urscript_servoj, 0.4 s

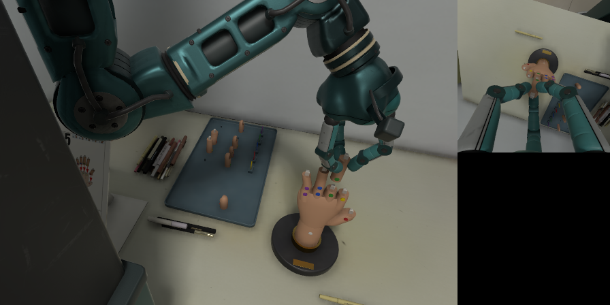R joints 57 -6 125 -32 -82 -139, 195 -306 253, -1 -15 -99, 22 96 -14, 11, tips 0 -14 151, 11 7 152, -13 7 152. Torso joints 837. Base. Camera -163 -214 553, 72 19 -67, 28 -96 3
servoj([0.9880, -0.1108, 2.1766, -0.5667, -1.4235, -2.4324])
rq_move(236)
set_thumb([0.000, -0.014, 0.151])
set_index([0.011, 0.007, 0.152])
set_middle([-0.013, 0.007, 0.152])
set_torso([0.837])
set_base([0.000, 0.000, 0.0000])

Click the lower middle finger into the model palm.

servoj([0.9862, -0.1216, 2.1477, -0.5711, -1.3896, -2.4084])
set_thumb([0.000, 0.005, 0.140])
set_index([-0.018, -0.007, 0.131])
set_middle([0.016, -0.007, 0.131])
